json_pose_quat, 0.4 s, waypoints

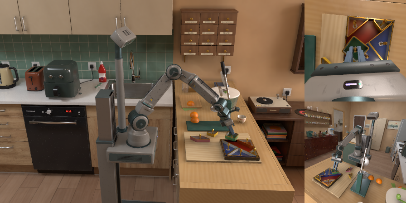R 667 55 124, 42 10 -90, 23 -97 0, 13. Base. Camera 319 -1724 1108, -9 91 -40, 100 9 -1
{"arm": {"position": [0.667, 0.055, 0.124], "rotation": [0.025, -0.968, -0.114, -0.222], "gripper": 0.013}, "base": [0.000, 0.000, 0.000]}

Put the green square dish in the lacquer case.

{"arm": {"position": [0.746, 0.015, 0.116], "rotation": [0.002, -0.974, -0.018, -0.226], "gripper": 0.000}}
